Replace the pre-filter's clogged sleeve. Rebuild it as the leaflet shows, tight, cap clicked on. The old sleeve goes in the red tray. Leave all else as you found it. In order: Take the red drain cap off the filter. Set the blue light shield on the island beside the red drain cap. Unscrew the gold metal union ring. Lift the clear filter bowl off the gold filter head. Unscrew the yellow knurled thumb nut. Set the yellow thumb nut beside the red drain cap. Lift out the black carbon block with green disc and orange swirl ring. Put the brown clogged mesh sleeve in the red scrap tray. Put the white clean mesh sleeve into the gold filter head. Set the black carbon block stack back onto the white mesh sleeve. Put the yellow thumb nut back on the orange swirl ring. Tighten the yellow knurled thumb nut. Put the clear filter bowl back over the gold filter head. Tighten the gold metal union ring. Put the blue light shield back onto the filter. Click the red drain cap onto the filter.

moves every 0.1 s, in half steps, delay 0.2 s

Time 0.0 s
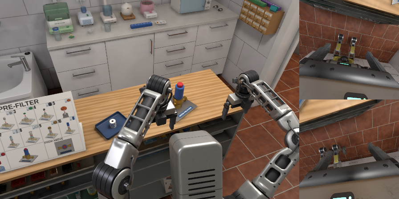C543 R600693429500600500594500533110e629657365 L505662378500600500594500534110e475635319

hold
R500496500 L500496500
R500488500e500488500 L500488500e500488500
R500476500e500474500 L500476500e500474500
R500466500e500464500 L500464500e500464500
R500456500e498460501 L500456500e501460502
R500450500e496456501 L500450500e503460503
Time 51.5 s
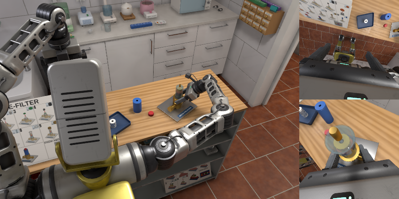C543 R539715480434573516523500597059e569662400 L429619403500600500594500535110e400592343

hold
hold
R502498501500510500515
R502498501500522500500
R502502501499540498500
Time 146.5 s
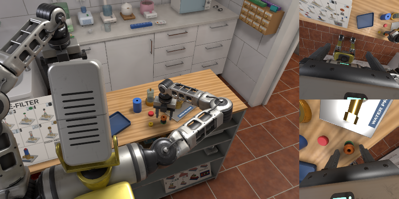C543 R519725451500600500597500477061e569656401 L429619403500600500594500535110e400593344

R500520500
R500508500500500500468
R500502500
hold
hold
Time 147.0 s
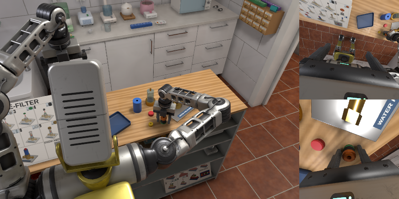C543 R519732451500600500597500477035e568657402 L429619403500600500594500535110e400593344

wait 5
R500498500
R500494500
R500482500
R502464501
R506438507
R510416514
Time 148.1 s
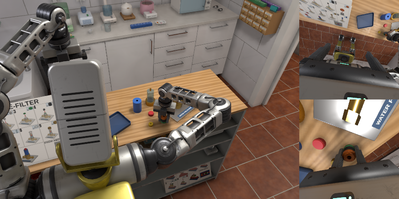C543 R519729451500600500597500477033e568657402 L429619403500600500594500535110e400593344

R520408528
R530410544
R541416559
R550422571
R555432574
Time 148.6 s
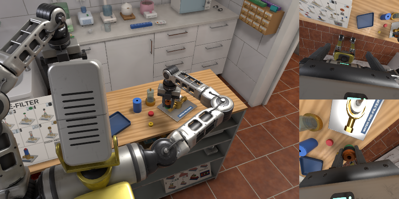C543 R525706459499600500597500477033e568654401 L429619403500600500594500535110e400593344

R553444573
R543464559501502498500
R530484544
R520504528
R510518514
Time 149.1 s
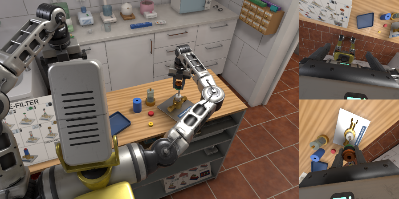C543 R538691477500600499597500476033e560647408 L429619403500600500594500535110e400593343

R505516505
R502506501
hold
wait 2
R498506501e499494498
R498512501
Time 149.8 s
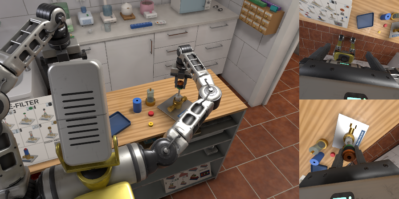C543 R540693479500600500597500476033e558648410 L429619403500600500594500535110e400593344

R498520501
R500528500
R502534499
R500536500
R500534500
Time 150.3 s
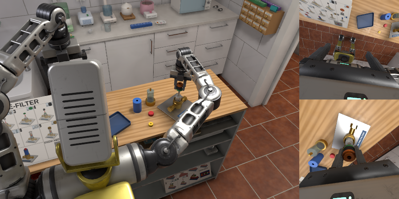C543 R540697480500600500597500476033e558648410 L429619403500600500594500535110e400593344

R500530500
R500524500
R500520500
R500514500
R500508500
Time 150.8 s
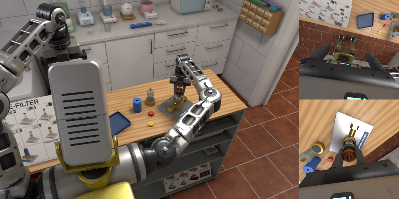C543 R540706480500600500597500476033e559651410 L429619403500600500594500535110e400593344

hold
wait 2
R500502500500500500527
hold
R500502500
hold
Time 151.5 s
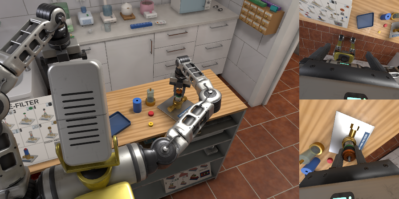C543 R540708480500600500597500476044e559652410 L429619403500600500594500535110e400593344

R500492500
R500478500
R500454500
R500430500
R490428492500500500491e495472497
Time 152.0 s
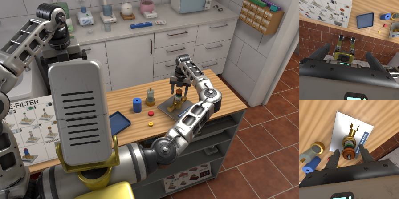C543 R540705480500600500597500476060e559652410 L429619403500600500594500535110e400593344

R475446478e504476491
R458480459
R441518443
R431542436
R426556433
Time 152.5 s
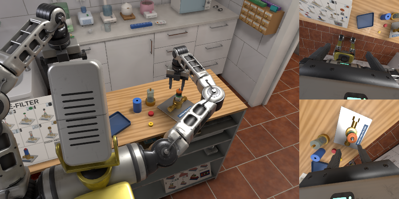C543 R533692473500600500597500476051e560647408 L429619403500600500594500535110e400593344

R426564433
R428566432e505510497
R431564436e499504502
R437560442
R448556454499498502500
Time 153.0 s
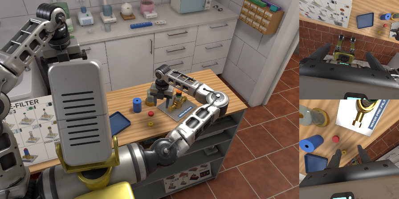C543 R513708455501600500597499476051e564651405 L429619403500600500594500535110e400593344

R462550465
R475544478
R489538489500500500500
R497526497
hold
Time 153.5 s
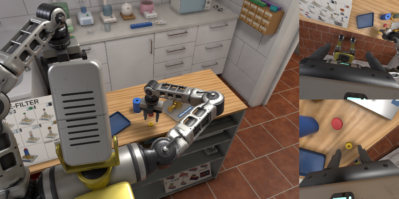C543 R502722445500600500597500476051e562654408 L429619403500600500594500535110e400593344

R500502500
hold
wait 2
R500512500
R500524500
R500528500
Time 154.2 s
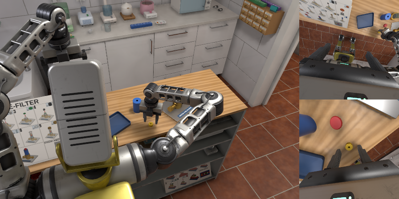C543 R501725445500600500597500476051e562654408 L429619403500600500594500535110e400593344

R500526500
R500518500
R500508500500500500467
hold
hold
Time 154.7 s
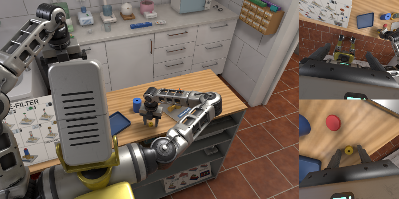C543 R501731445500600500597500476051e561656409 L429619403500600500594500535110e400593344

hold
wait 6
R500496500
R501482502500498500500
R503466503500492500500
R514452513500466500500e510484489
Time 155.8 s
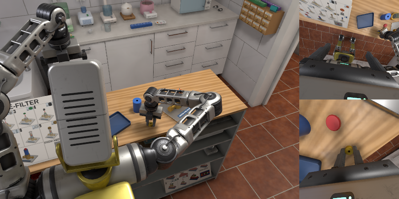C543 R501731445500600500597500477024e561656409 L429619403500600500594500535110e400593344

R525444524500438500500e513486486
R535448530500418500500e513492486
R538456535500406500500e510492489
R539460537500402500500
R539462537501402498500
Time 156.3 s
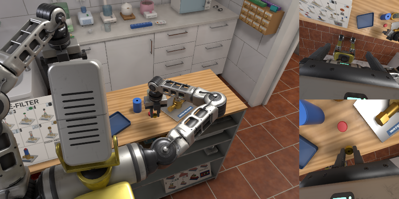C543 R508717451499600500596501528024e564654406 L429619403500600500594500535110e400593344

R541462537501400498500
R541462537500400500500
R539462537500400500500e499490498
R539462537502400499500e496486501
R539460537502400499500e493486504
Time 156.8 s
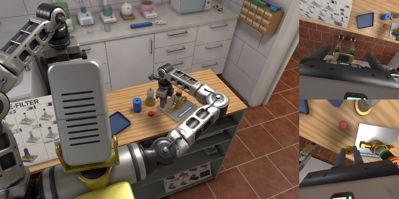C543 R519707461499600500534501594024e565653405 L429619403500600500594500535110e400593343

R541462537499400498500
R539462537501402498500
R539462537502402499500
R539464537500400500500
R539468537500402500500
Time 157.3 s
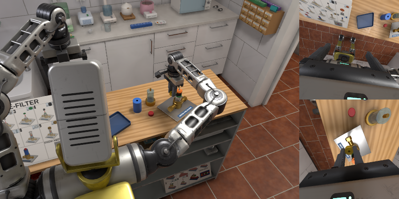C543 R530696471500600500444500583024e563650406 L429619403500600500594500535110e401593344

R534480532502414499500e483486513
R528494526502430499500
R519508516502454499500
R508520508500478500500
R503516503500492500500
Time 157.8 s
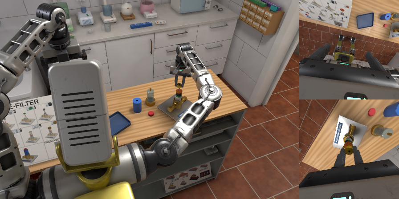C543 R539690479500600500402500520024e558647410 L429619403500600500594500535110e400593344

R500506500
hold
hold
hold
R501506502
R501510502499500498500
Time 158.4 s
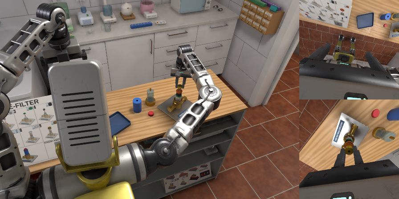C543 R540693480500600500401500514024e558648410 L429619403500600500594500535110e400593344

R500514500
R500514500
R500512500
R500508500
hold
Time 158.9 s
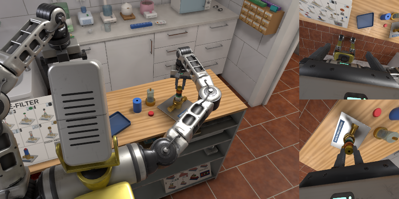C543 R540696480500600500401500514024e558649411 L429619403500600500594500535110e400593344

hold
hold
R500500500500522500500
R500500500500548500500
R500500500500576500500
R500500500502600499500e501494498
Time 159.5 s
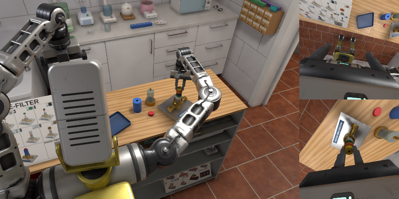C543 R540696480500600500402500520024e558650411 L429619403500600500594500535110e400593344

R500500500502610499500
R500500500500612500500
R500500500501614502500
R498500501502614499500e500494500
R498500501500614500500
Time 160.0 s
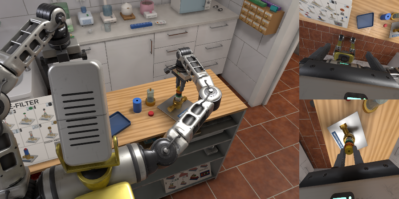C543 R540696480500600500456500590024e558649410 L429619403500600500594500535110e400593344

R498500501501612502500
R499500502502612501500
R499500502502614499500e499494498
R499500502500614500500
R499500502502614499500
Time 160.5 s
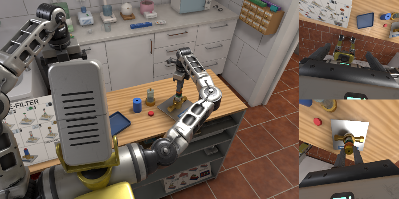C543 R540696479500600500558500581024e559649410 L430619403500600500594500535110e400593344

R501500502502614499500e501496498
R501500502502612499500
R501500502502612499500
R501502504500614500500e498494499
R501502504500614500500
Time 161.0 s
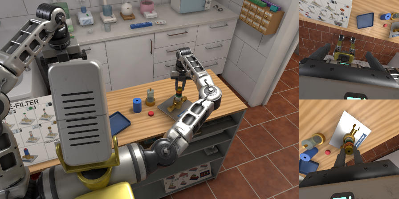C543 R540697479500600500599500487024e558648410 L429619403500600500594500535110e400593344

R501502502502614499500
R501502502502614499500
R501502502502614499500e500496500
R502502501502614499500
R502502501500614500500
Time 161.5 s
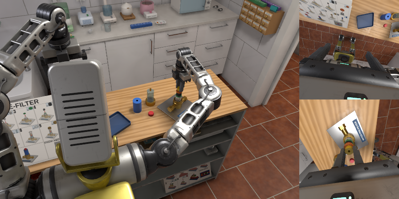C543 R540697479500600500535500406024e558648410 L429619403500600500594500535110e400593344

R502502501500614500500e498494501
R502502501502606499500
R502502501500576500500
R502502499500540500512
R502502499500498500500
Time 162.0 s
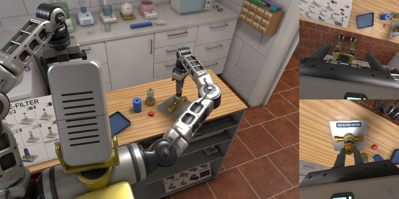C543 R540697480500600500435500424024e558646410 L429619403500600500594500535110e400593344

R500500500500460500500
R498498501500422500500
R498498501500396500500e499498498
R500502500500386500500
R500500500500384500500
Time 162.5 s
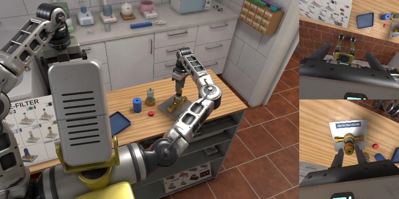C543 R540697480500600500447500415036e558647410 L429619403500600500594500535110e400593344

R500500500500384500500
R500500500500384500500e500498500
R500500500500384500500
R500500500500384500500
R500502500500384500500
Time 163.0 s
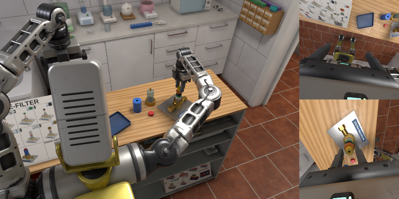C543 R540697480500600500551500414036e558647410 L429619403500600500594500535110e400593344

R500500500500384500500e500500500
R502500499500384500500
R500498500500384500500
R500500500500384500500e499500502
R500500500500384500500
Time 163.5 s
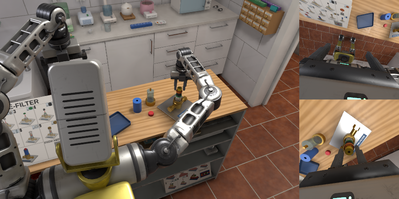C543 R540697480500600500600500508036e558648410 L429619403500600500594500535110e400593344

R500500500500384500500
R500500500499384498500
R500500500500384500500e500500500
R500500500500384500500
R500500500500384500500
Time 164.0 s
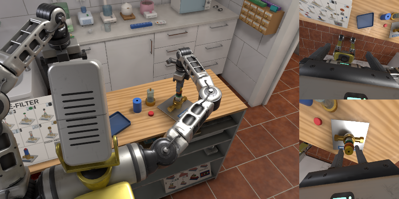C543 R540697480500600500538500593036e558649410 L429619403500600500594500535110e400593344

R500502500500384500500e500498500
R501500502500384500500
R500498500500384500500
R500500500500384500500
R500500500500390500500e501496496
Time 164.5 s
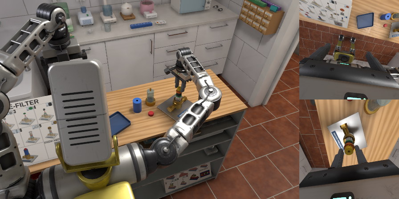C543 R540697480500600500434500575036e558649410 L429619403500600500594500535110e400593344

R500500500500422500500
R500500500500456500500
R500500500500480500500
hold
R500500500
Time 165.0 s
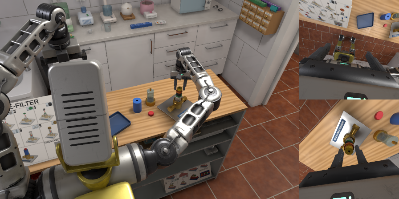C543 R540697480500600500400500502036e558649410 L429619403500600500594500535110e400593344

hold
R500500500500504500482
R500500500500524500500
R500500500500548500500
R500500500501578502500
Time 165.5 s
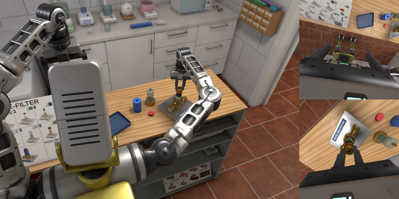C543 R540697480500600500400500503024e558649410 L429619403500600500594500535110e400593344

R500502500501602502500
R500502500500614500500e500496500
R500502500500616500500
R500502500500616500500
R500502500500616500500e499494498
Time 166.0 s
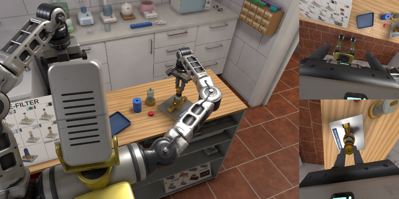C543 R540697480500600500438500578024e559649410 L429619403500600500594500535110e400593344

R500502500500616500500
R498502501500616500500
R498502501500616500500
R499502502500616500500e498498501
R501502502500616500500
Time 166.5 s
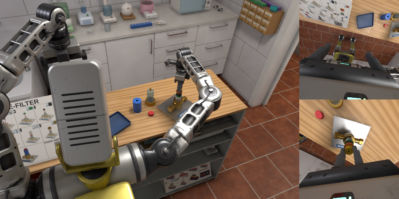C543 R540697479500600500542500591024e558649410 L429619403500600500594500535110e400593344

R501502502500616500500
R501502502500616500500e499494498
R501502502502616499500
R501502502502616499500
R501502502500616500500
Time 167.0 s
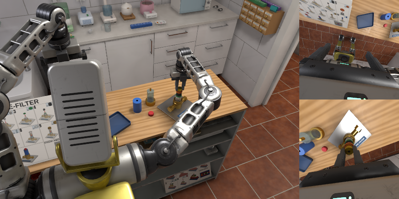C543 R540697479500600500600500503024e558648410 L429619403500600500594500535110e400593344

R501502502500616500500e498494501
R501502502500616500500
R501502502500618500500
R502502501500618500500e499494498
R502502501500616500500
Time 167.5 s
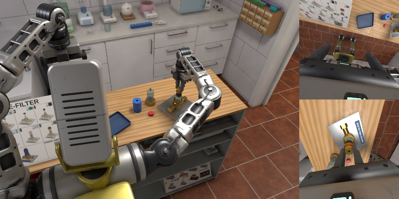C543 R540697479500600500548500412024e558648410 L429619403500600500594500535110e400593344

R502502501500616500500
R502502501499616498500
R502502501499610498500e498496501
R502502499500580500500
R502502499500542500512
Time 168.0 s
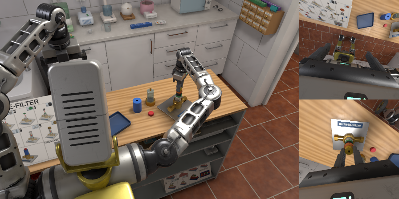C543 R540697480500600500443500418024e558647410 L429619403500600500594500535110e400593344

R502502499500498500500
R502502499500458500500
R498498501500422500500
R498498501499396498500e496494501
R500500500500386500500
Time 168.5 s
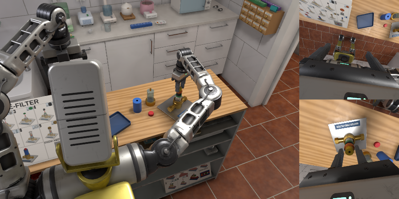C543 R540697480500600500439500421036e558647410 L430619403500600500594500535110e400593344

R500500500500384500500
R502502499500384500500
R500500500500384500500
R500500500500384500500e500498500
R500500500500384500500
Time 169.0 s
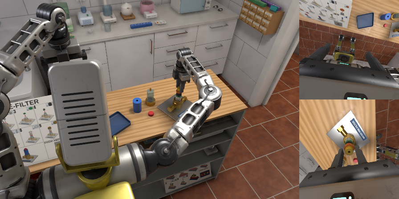C543 R540697480500600500541500409036e558648410 L429619403500600500594500535110e400593344

R498500501500384500500
R500500500500384500500
R502500499500384500500e500498500
R500500500500384500500
R500500500500384500500
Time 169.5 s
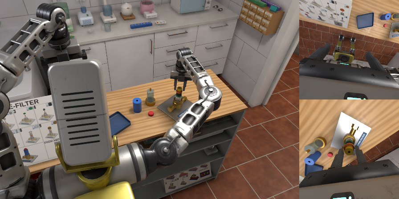C543 R540697480500600500600500496036e559649410 L429619403500600500594500535110e400593343

R500502500500384500500
R500500500500384500500e499496498
R500500500500384500500
R500498500502384499500
R500500500500384500500
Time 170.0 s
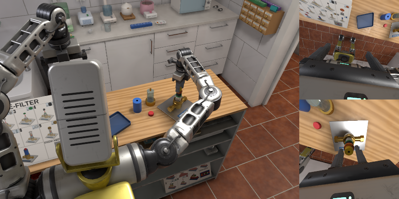C543 R540697480500600500548500588036e558649410 L429619403500600500594500535110e400593344

R500500500500384500500
R500500500500384500500e500500500
R500500500502384499500
R500500500502384499500
R500500500500384500500e498496501
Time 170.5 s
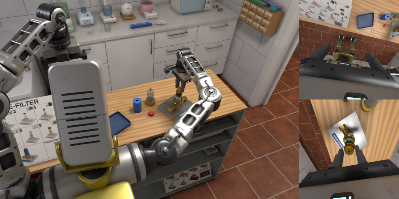C543 R540697480500600500443500582036e559650410 L429619403500600500594500535110e400593344

R500500500500390500500
R501500502500422500500
R500502500500456500500
R500500500500480500500
hold
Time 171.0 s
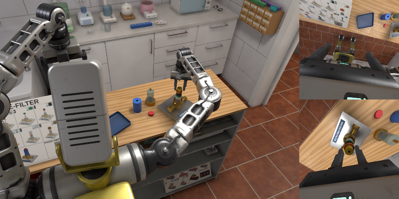C543 R540697480500600500400500506036e559650410 L429619403500600500594500535110e400593344

hold
hold
R500500500500522500482
R498498501500548500500
R500498500500580500500
R500498500500604500500e500494500
